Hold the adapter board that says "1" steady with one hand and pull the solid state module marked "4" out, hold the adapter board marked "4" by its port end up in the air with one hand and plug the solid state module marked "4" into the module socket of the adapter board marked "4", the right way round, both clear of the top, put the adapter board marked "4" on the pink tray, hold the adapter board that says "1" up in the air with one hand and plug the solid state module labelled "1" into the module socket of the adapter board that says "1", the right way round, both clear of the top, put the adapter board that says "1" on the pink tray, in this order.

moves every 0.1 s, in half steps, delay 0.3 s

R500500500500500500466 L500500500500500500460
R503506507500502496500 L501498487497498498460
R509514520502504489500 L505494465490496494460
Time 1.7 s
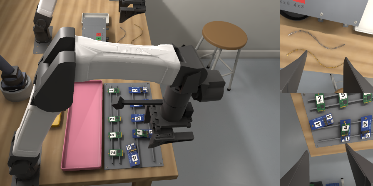C548 R516639336497600500480499598075 L489641482499600499481500598075

R514526534502506480500 L507488441480492490474
R522534548502508473500 L512484421472488485500
R525536555502510469500 L513480408467486480500
R526536553502510469500 L514478403466486479500
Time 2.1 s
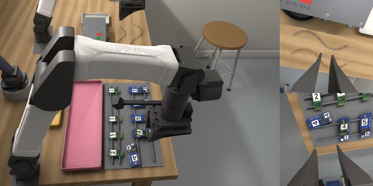C548 R518643340503600501483500598041 L489640476502600493479507597012

R517540541501508475500 L513476401465486481500
R509546524499504486500 L515478402465486481500
R503544511 L513478401465486481500
R501536505 L512478402466486479500
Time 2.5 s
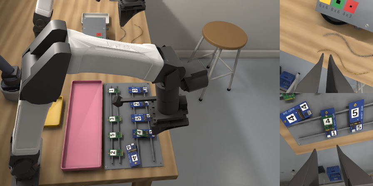C548 R523650349521598502488501599041 L492637459514595473472529592012

R501526503 L514480403467486480500
R497518501 L516482404466486482500
L516486404465486481500
L512488407465486481500
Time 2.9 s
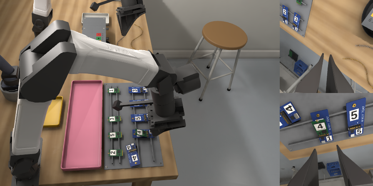C548 R524657351525597502489501599041 L495633440529584454469554579012

L510490406465486481500
L510492406466486482500
L510494406466486482500
L511498408466486482500
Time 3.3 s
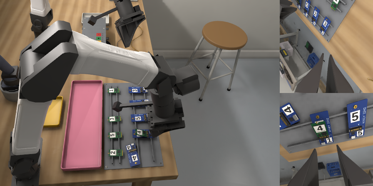C548 R523658351525597502489501599041 L498631419546564438471576557012

L511502408465486481500
L512510407466486482500
L511516408467486485500
L510514410467486485500
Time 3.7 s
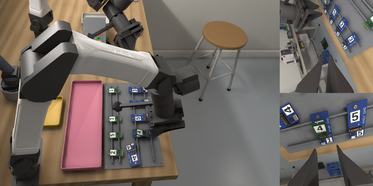C548 R523658351525597502489501599041 L501630402558544432476589538012

L506512420469488486500
L505510430475490487500
L504510446480492490500
L505508461485494493500
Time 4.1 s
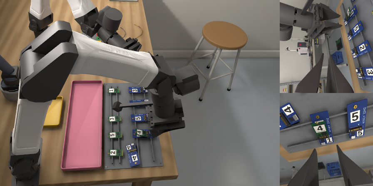C548 R523658351525597502489501599041 L504632384569520431485598513012

L503504476490496497500
hold
L501500494
hold
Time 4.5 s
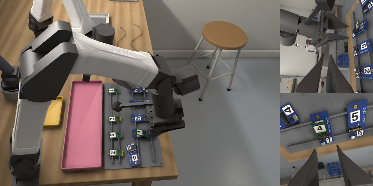C548 R523658351525597502489501599041 L504634375574507433491600500012

hold
R500514500
R501524503
R500528504
R502524501
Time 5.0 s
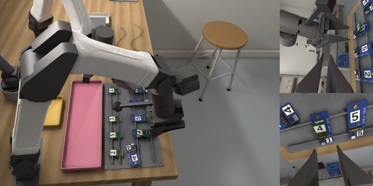C548 R523658351525597502489501599041 L504633374574506433491600499012

R501518498
R500516500499500497500
R497514501
hold
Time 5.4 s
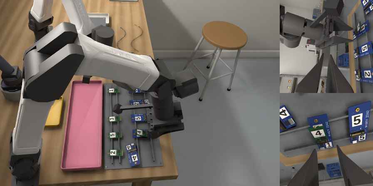C548 R524662352525597502489501599041 L504633374574506433491600499012

hold
R498502499500500500460
hold
hold
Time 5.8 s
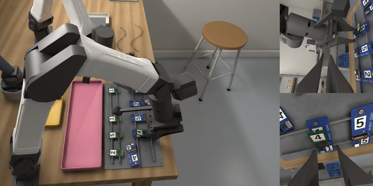C548 R524664352526597502489501599041 L504633374574506433491600499012

hold
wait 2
R499478502 L492498481497504501500
R499456502 L481494465493510503500
R500436500500500496500 L472490450491514504500
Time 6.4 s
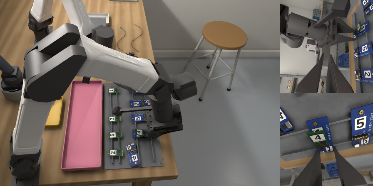C548 R524664352526597502489501599029 L504633374574506433491600499012

R502426501502500489500 L470488442490516505500
R503420502501500479500 L484494441491514504500
R505420503501500471500 L503498448
R503428502501502471500 L514504462499504502500
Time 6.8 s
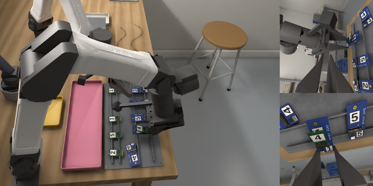C548 R523654352528596502489501599029 L499632365568504427488599495012

R501442498501502475500 L514504473
R501458498500500481500 L509506485
R500470500499500486500 L503506490501500503500
R500482500
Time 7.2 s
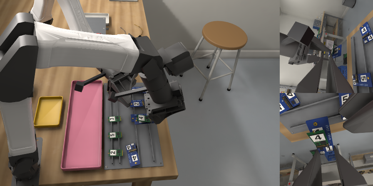C548 R524641352543590503490502599029 L501631358565503424488599493012

R500490500
hold
hold
L512502488500502500500
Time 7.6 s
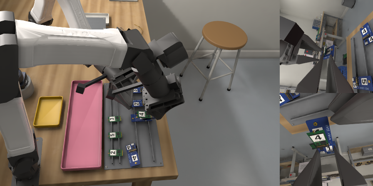C548 R524637352550587502490503599029 L502631357565503424487599493012

L521500480
L520500475500504500500
L516504477
L515506479
L518506483
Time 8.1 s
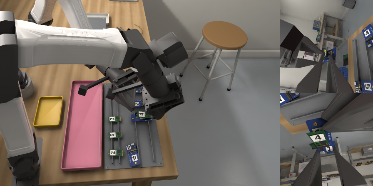C548 R524637352550587503490503599029 L504631355565502424488599493012

L518506483502500501500
L515508483
hold
L503506495
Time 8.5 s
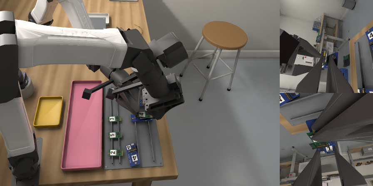C548 R524637352550587503490503599029 L507631351564502423488599493012

hold
hold
L500506496502500501488
hold
hold
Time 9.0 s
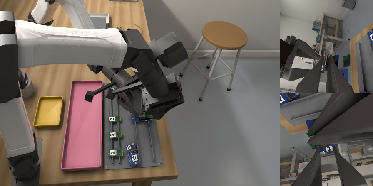C548 R524637352550587503490503599029 L509631349564502423488599493012

hold
hold
hold
R512490503502502492500 L488502488500506500500
R526484504504502486500 L475498480498510499500
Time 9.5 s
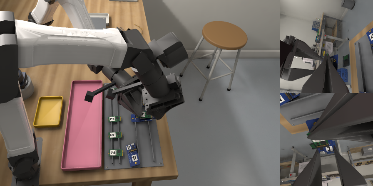C548 R524637352550587503490503599029 L509631349564503423487599493001

R536480510504502481500 L463498476498516499500
R548474513504502477500 L453498469498520499500
R558470509507504474500 L444496464498524499500
R563466512507504469500 L438494460497526498500
R567462512508504467500 L431494459497530498500
R572460513509504466500 L428492457498532496500
R573458514510506464500 L425490455
